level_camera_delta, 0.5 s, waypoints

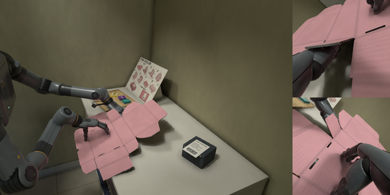R -259 665 927, 23 97 10, 87 -25 42, 96, tips 17 -13 122, 29 106 123, 6 108 124, -18 107 121. L -151 696 1114, 24 97 4, -81 18 56, 28, tips 58 -103 74, 33 -143 96, 6 -152 102, -22 -144 97. Base. Camera 681, 1 42 91, 100 -3 0

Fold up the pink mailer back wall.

R503510501490500523500t501502501i500500500m500496503r500500500 L493485492498508502499t500500500i500500500m500500499r500500500 B500500500
